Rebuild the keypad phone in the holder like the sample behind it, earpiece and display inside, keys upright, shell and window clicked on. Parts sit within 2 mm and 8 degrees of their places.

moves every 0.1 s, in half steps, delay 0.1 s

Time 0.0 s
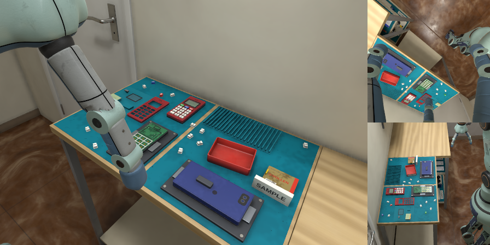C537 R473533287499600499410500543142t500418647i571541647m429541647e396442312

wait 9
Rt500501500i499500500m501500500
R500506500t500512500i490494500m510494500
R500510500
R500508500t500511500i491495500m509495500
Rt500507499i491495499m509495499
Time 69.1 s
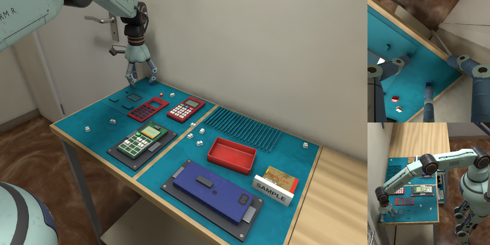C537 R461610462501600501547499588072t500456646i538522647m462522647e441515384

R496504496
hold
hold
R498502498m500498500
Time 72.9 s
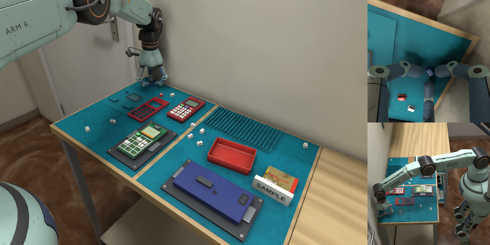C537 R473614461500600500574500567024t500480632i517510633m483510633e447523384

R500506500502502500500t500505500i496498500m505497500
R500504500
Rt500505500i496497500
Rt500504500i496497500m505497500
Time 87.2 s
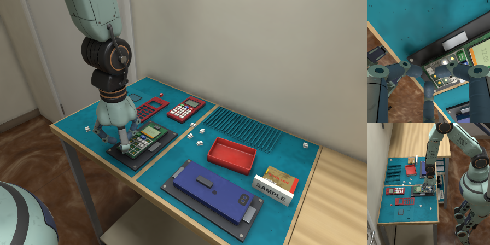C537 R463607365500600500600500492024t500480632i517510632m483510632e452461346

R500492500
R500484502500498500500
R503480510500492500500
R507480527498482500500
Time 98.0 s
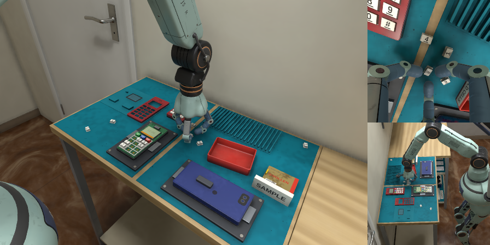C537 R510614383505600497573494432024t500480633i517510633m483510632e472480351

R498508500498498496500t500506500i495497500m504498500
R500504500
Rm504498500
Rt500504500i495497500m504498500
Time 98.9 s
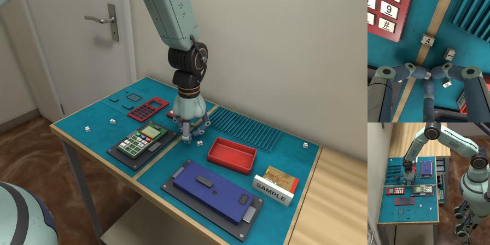C537 R510615384508600497574492433011t500487633i511506633m487507634e472481352

Rt500507495m509495493
R500500500
R500492500m508495494
R500480500
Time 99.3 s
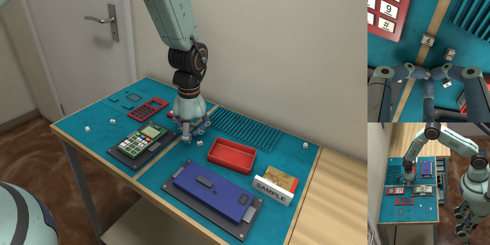C537 R510615384508600497574492433010t500486633i510506632m488507632e472481352

R494468497500494500500i492496495
R486458495498484500500
R471458487498466502500
R458462482498446504500
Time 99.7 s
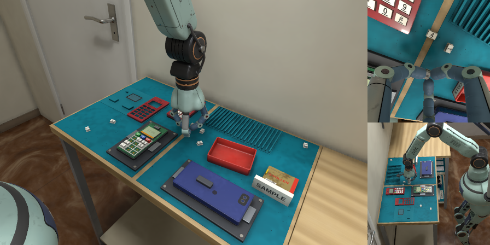C537 R508607383508600497580492440010t500487633i510506632m488507632e469476350

R446476477495432506500
R438488474495424506500
R434496472497420506500
R435498470497418506500
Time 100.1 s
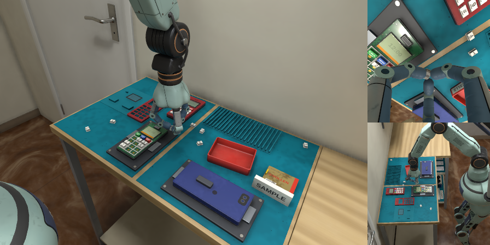C537 R496603377506600498599494488010t500487633i510506632m488507632e462467346

R434500472497418506500
R434500472497420506500
R436500472499422506500i493495495m508495495
R438502474500424504500
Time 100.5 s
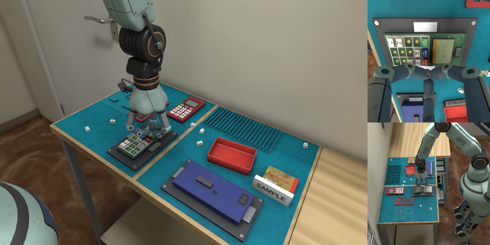C537 R481603371502600499588498548010t500487633i510506632m488507632e457462344

R450506477500436504500
R463512484500454504500
R479518492500474502500
R492518495500488500500
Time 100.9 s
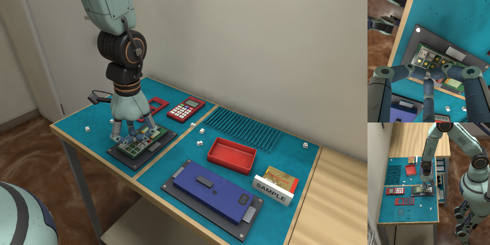C537 R471605367500600500560500580010t500486633i510506632m488507632e454460344

R498510498
hold
hold
R500504502
R498508502
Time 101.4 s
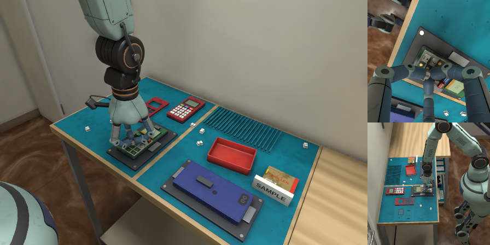C537 R470607366500600500557500582010t500486633i510506632m488507632e454462345

R498508502
R498506500
R498504500
R498504500t500506496i495496497m505495496
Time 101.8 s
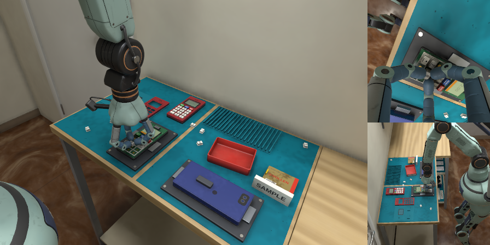C537 R470608367500600500557500582010t500486633i510506632m488507632e455463346

Rt500502499i498499499m502498499
Rt500499500i501501500m499501500
Rt500496500i503502500m497502500
hold
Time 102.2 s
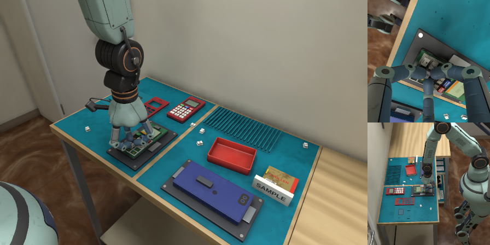C537 R470609367500600500557500582009t500487632i510506633m488506632e455463347

Rt500497500i504502500
hold
hold
R500498500t500497500i503502500m497502500
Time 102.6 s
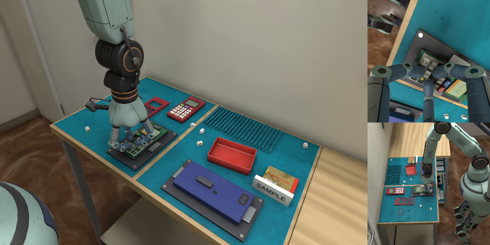C537 R470609367500600500557500582017t500483633i514508632m485508632e455463347

R500494500
R500492500
R500494500
hold
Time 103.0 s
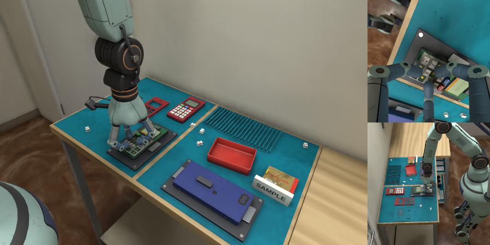C537 R470607367500600500557500582023t500480633i517509632m483510632e454462346

hold
hold
R500492500
R502484500
R508480505500492500500
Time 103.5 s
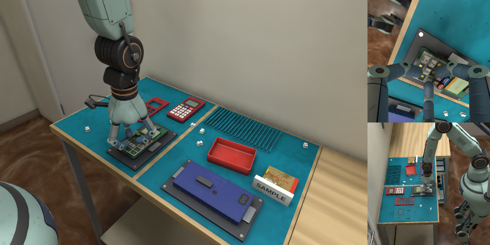C537 R470606367500600500557500582024t500480633i517510632m483510632e454462345

R519480510500482500500
R540488520500462500500
R559498530500444500500
R573502537500430500500
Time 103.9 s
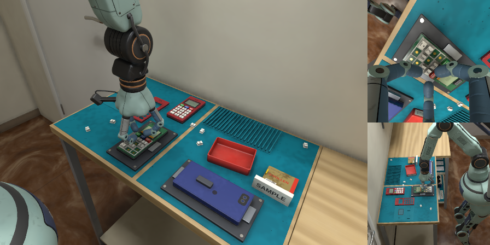C537 R476603370500600500539500592024t500480633i517510632m483510632e454460343

R581500540500422500500
R583500540500418500500
R585502540500418498500
R584502542500418498500
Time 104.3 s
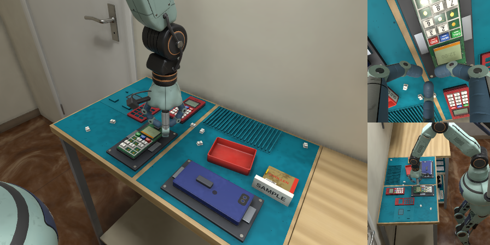C537 R494603379499600500481500598024t500480633i517510632m483510632e462466345

R582500542500418498500
R581504540500420498500
R575512537500426498500
R557524530502444498500
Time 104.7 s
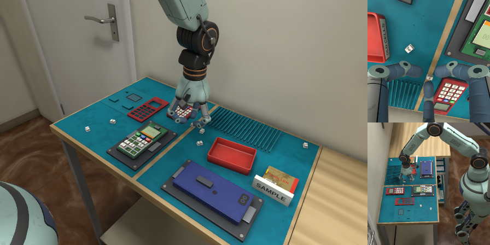C537 R512604387499600499428500570024t500480633i517510632m483510632e470475348

R538530520502462498500
R519530510500480498500
R506524503500494498500
hold
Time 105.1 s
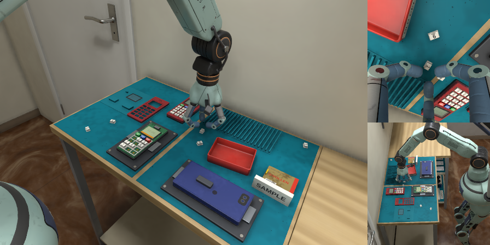C537 R519610391500600499413500550024t500480633i517510632m483510632e475484351

R500502500
R500500500500500500500
hold
R500502500
R498508500
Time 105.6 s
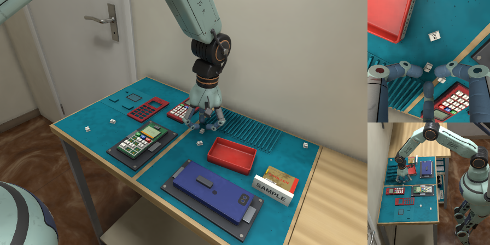C537 R519611391500600499413500550024t500480633i517510632m483510632e476485352

R498516500
R500518502
R500514502
R500510500
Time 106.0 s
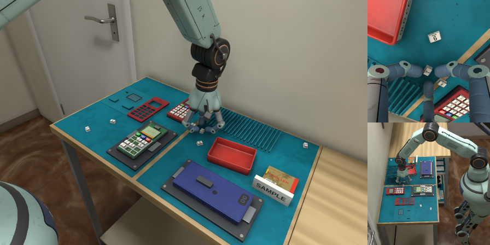C537 R519614391500600499413500550024t500480633i517510632m483510632e476487352

R500508500t500506500i496498500m504498500
hold
R500502500i496498500
Rt500504500i496498500m504498500
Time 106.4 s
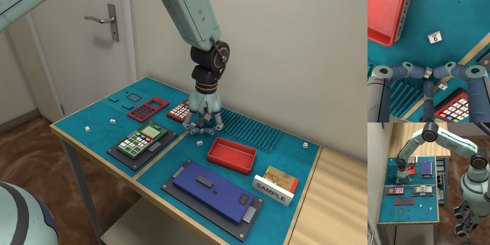C537 R519615391500600500413500550016t500485633i514508632m485508632e477488353

Rt500504500i496498500m504498500
Rt500499500i500500501m504498500
Ri501500500m504498500
Rt500502498i498498498m502499498
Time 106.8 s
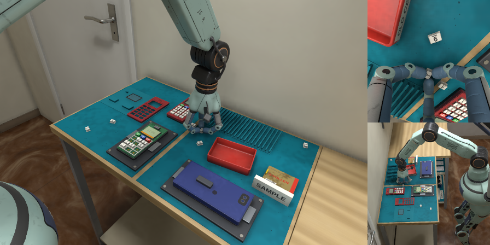C537 R519615391500600500413500550011t500487633i512508633m489507633e477488353

Rt500505498i494496497m504498497
Rt500505498
R500498500i494496496
R500492500t500505497i493496495m504498497
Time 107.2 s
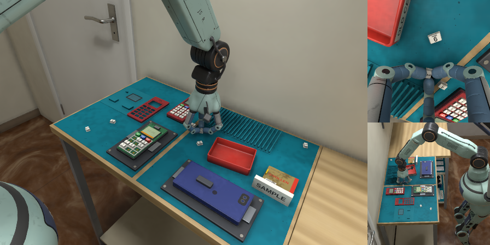C537 R519615391500600500413500550009t500487633i512507633m490506631e477488353

R498480500i492495494m504497497
R494466497502506500500m505497497
R484458494500516500500t500506496i491495493
R465458489500534502500
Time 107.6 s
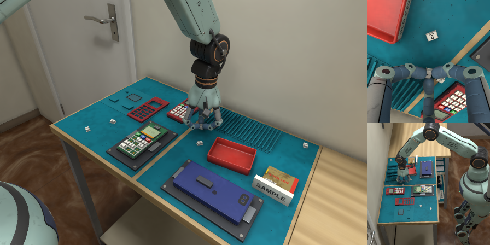C537 R518610391500600500415500553009t500487633i512507633m490506631e475485352

R445464483500552502500
R432476477500568500500
R424488475500576500500i490494492m506496496
R420496474500578502500t500507496i489494492
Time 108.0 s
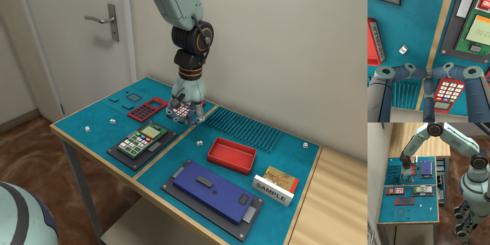C537 R506603387501600500445500583009t500487633i512507633m490506632e468474349

R418498472500580502500
R420500472500580502500t500507495i489494491m506497496
R420500474500580502500
R420500474500578502500
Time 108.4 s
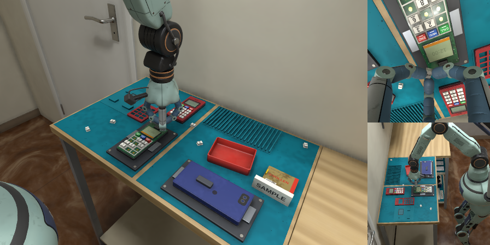C537 R488603381501600501502499600009t500488633i512508633m490506632e460467347

R426500475500574502500
R438506478500564502500
R453514483500548502500
R475518492500526502500
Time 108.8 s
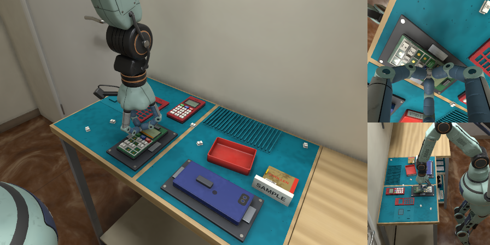C537 R473604376501600500550499586009t500488633i512508633m490506632e453462346

R490518497500510502500
hold
R500504500
R500500500500500500500
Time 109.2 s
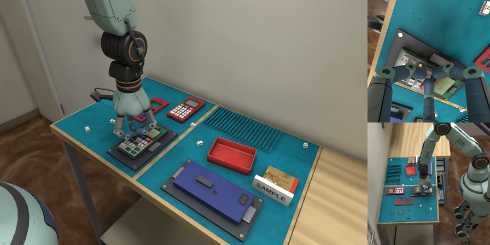C537 R471607375500600500557500582009t500488633i512508633m490506632e453464348

hold
hold
R502500498500522500500
R502502496500540500500
R500504496500532500500i488494490m506498497
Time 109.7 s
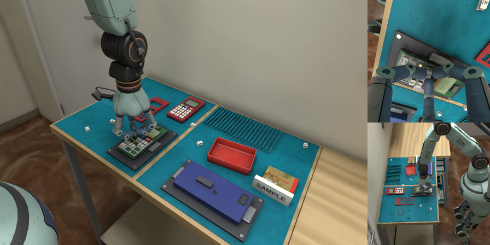C537 R471607375500600500566500575009t500488633i512508633m490506632e453464348

R500506498500518500500
R500506498500510500500
R500506498500508500500
R500504500500506500500
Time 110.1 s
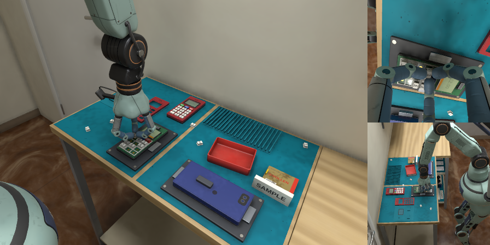C537 R471608374500600500576500565010t500488632i511508633m490507633e454464349

R500502500500504500500t500505497i492495494m505497497
Rt500502499i497498498m502499499
Rt500499500i501500500m499501500
Rt500496500i503501500m497502500
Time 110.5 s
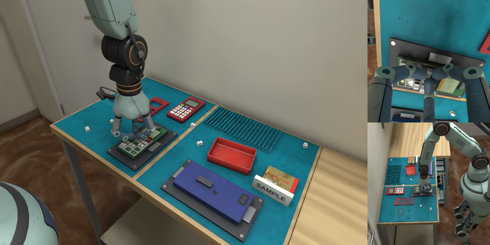C537 R471608374500600500577500563010t500488633i511508633m490507633e454465349

Ri504502500
Ri502501500
Rt500495500i504502500m495502500
R500496500i503501500
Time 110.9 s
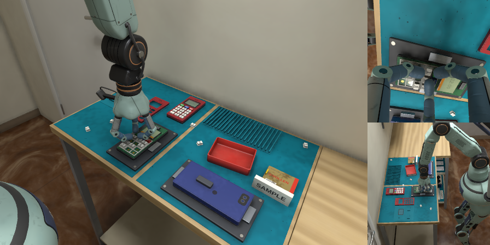C537 R471608374500600500577500563016t500484633i514509632m487509633e454465349

R500492500
Ri502500500
hold
hold
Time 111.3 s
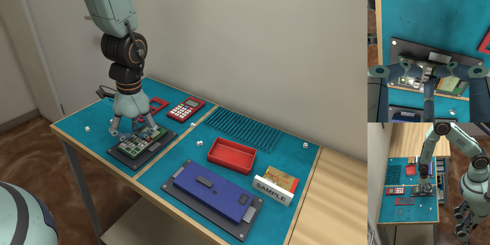C537 R471607374500600500577500563024t500480632i517510632m483510633e454464348

hold
R500490500
R502482502500502500500
R509480507500506500500
R525482514500512500500
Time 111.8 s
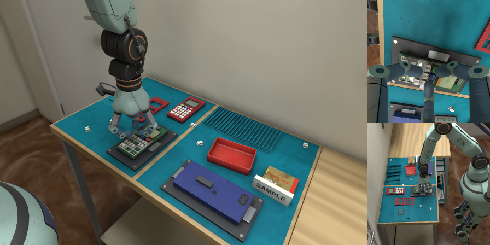C537 R471605375500600500578500562024t500480632i517510632m483510633e453463347

R553488529500522500500
R580496542500534502500
R598502552500544502500
R607502558500548500500
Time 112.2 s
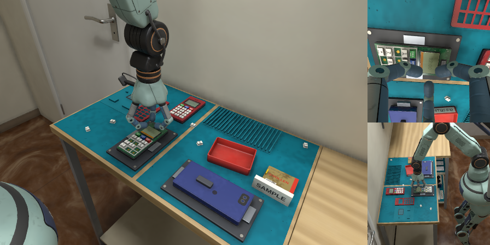C537 R485603382499600500589501545024t500480632i517510632m483510633e457465347

R609506559500548498500
R599512554500544498500
R578522542500536500500
R553530529500524500500
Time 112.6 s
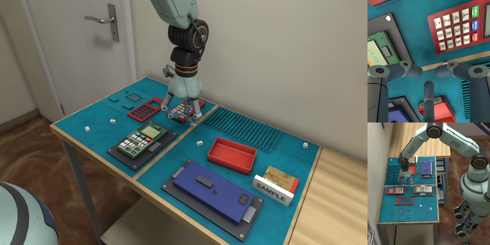C537 R507605394499600500599501512024t500480632i517510632m483510633e467476351

R527530515502512498500
R508524505
R500514500
hold
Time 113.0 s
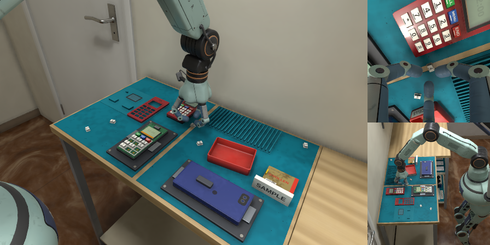C537 R512610397499600500600500504024t500480632i517510632m483510633e472484354

hold
hold
R500508500
R500516500
R500518500
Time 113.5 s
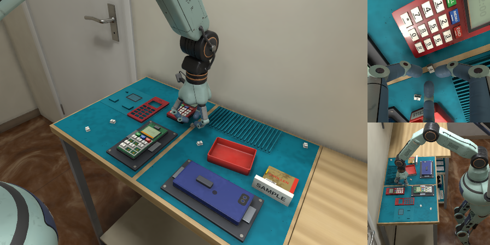C537 R512611397500600500600500504024t500480632i517510632m483510633e472485355

R500514500
R498512500
R498508500
hold
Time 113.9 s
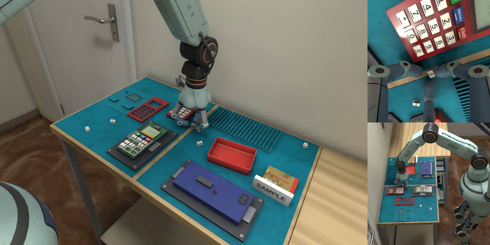C537 R512615397500600500600500504024t500480632i517510632m483510633e473487356

hold
Rt500505500i496497500m505497499
hold
Rt500505500
Rt500504500i496498500m504497500
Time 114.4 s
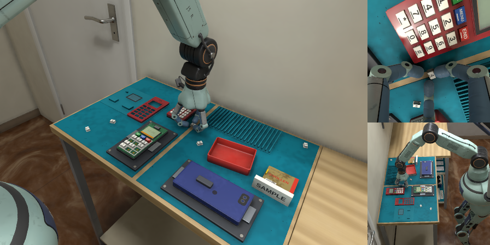C537 R512615397500600500600500504018t500483633i515509633m486508632e473487356

Rt500504500i496498500m504498500
Rt500504500i496498500m504498500
Rt500504500i498499500m500500501
Rt500501498i497498497m503498497
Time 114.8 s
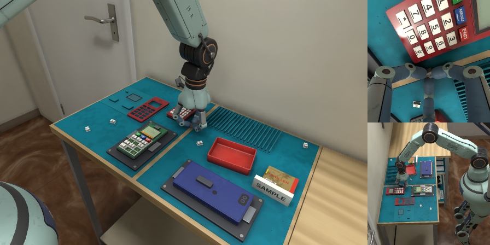C537 R512615397500600500600500504010t500488633i512507633m489506633e473487356

Rt500504496i493496494m507496494
Ri492495493m508495493
R500496500i494497496m507496495
R500488500
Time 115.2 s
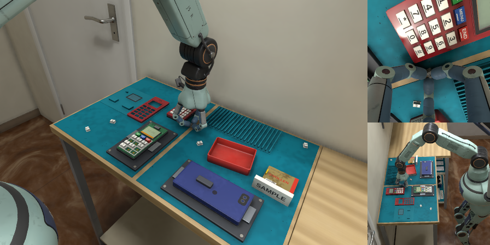C537 R512615397500600500600500504009t500488632i511506632m489506633e473487356

R496476498498502500500
R491462493
R473456485500502500500
R451458471500504500500
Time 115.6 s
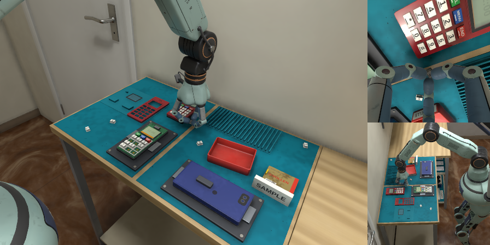C537 R511610396500600500600500503009t500488632i511506632m489506633e471483354

R432468459500506500500
R418482452500508500500
R412494449500508500500
R410498449498506502500
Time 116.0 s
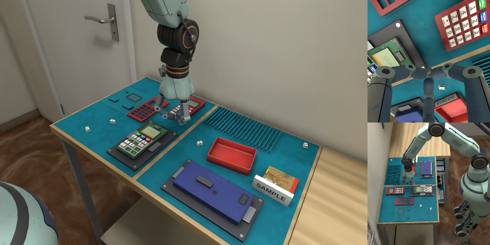C537 R497603388501600500600499499009t500488632i511506632m489506633e463471349

R410500449498506502500m508496494
R412500449500508502500i495497497m507496495
R422504454500508502500
R439510464i494497496
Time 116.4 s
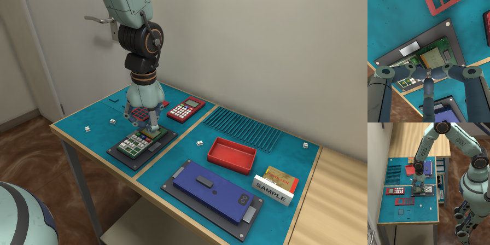C537 R477603377500600500600500494009t500488632i511506632m489506633e455463346

R460516478498504500500i494497497
R481518490
R492514495500500502500
R500506500
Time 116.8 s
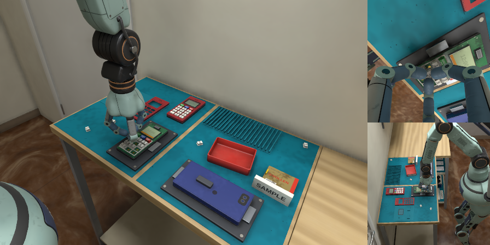C537 R468606371501600500600499490009t500488632i511506633m489506633e452462347

hold
hold
R500504500
R500508500
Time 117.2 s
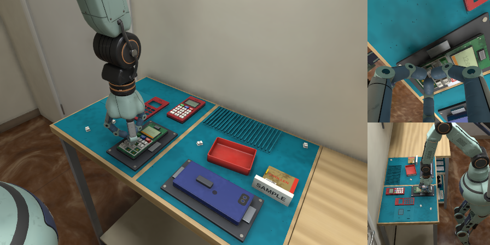C537 R468607371500600500600500491009t500488632i511506633m489506632e452462347

R500508502
R500506502
R502504500
Rt500503498i496498496m505497496
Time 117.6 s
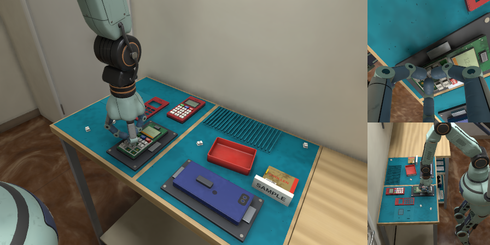C537 R468608371500600500600500491009t500488632i511506633m489506632e453464348

R500502500t500501500i498499499m502499499
Rt500499500i501501500m499501500
Rt500496500i503502500m497502500
hold
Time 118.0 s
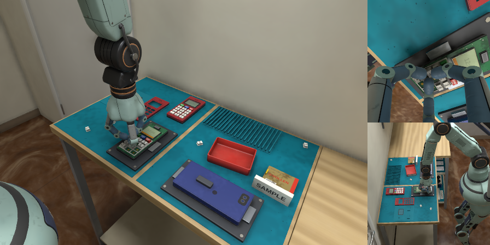C537 R468609371500600500600500491009t500487632i511506633m489506633e453464349

Ri503502500m497502500
Rm498501500
hold
R500498500t500496500i503502500m497502500
R500494500
